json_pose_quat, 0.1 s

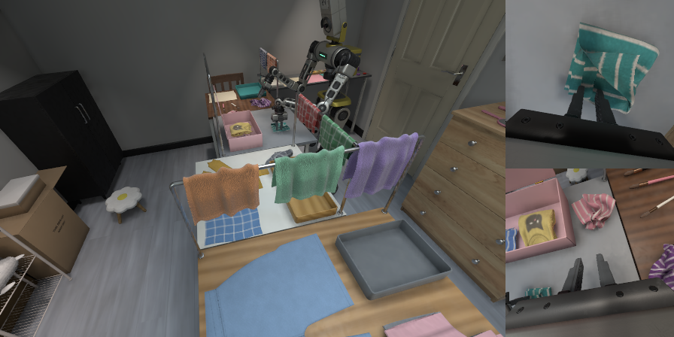R 522 -173 960, 57 0 -82, -1 -100 -1, 26. L 444 107 800, 0 1 -100, -100 0 0, 21. Base. Camera 883 1452 1583, -12 -76 -64, -98 21 -6
{"right": {"position": [0.522, -0.173, 0.960], "rotation": [0.001, -0.954, 0.005, -0.300], "gripper": 0.026}, "left": {"position": [0.444, 0.107, 0.800], "rotation": [0.005, -0.706, 0.708, 0.002], "gripper": 0.021}, "base": [0.000, 0.000, 0.000]}

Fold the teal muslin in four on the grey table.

{"right": {"position": [0.522, -0.174, 0.960], "rotation": [0.002, -0.954, 0.004, -0.299]}, "left": {"position": [0.447, 0.107, 0.800], "gripper": 0.020}}
